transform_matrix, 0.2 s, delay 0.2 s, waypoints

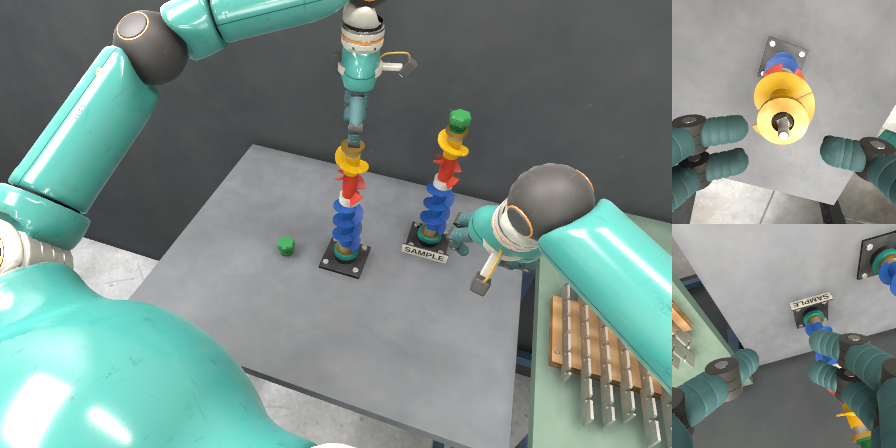R 486 -220 280, 46 20 -87, -10 98 17, 33, tips 0 -25 145, 12 25 147, -12 24 146. L 565 48 327, -2 1 -100, -86 -50 1, 42, tips 0 30 130, 12 -29 131, -12 -29 131. Base. Camera 16 -261 763, 59 36 -72, 55 -84 3
right matrix: -0.882 -0.102 0.460 0.486 -0.010 0.980 0.198 -0.220 -0.471 0.170 -0.866 0.280; gripper: 0.033; thumb: 0.000 -0.025 0.145; index: 0.012 0.025 0.147; middle: -0.012 0.024 0.146
left matrix: 0.503 -0.864 -0.018 0.565 -0.864 -0.503 0.007 0.048 -0.016 0.012 -1.000 0.327; gripper: 0.042; thumb: 0.000 0.030 0.130; index: 0.012 -0.029 0.131; middle: -0.012 -0.029 0.131
base: 0.000 0.000 0.000

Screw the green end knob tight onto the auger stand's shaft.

right matrix: -0.882 -0.102 0.460 0.486 -0.010 0.980 0.199 -0.220 -0.471 0.171 -0.865 0.281; middle: -0.012 0.023 0.146
left matrix: 0.715 -0.699 -0.022 0.481 -0.699 -0.715 0.009 0.029 -0.022 0.009 -1.000 0.387; gripper: 0.041; thumb: 0.000 0.029 0.130; middle: -0.012 -0.028 0.131
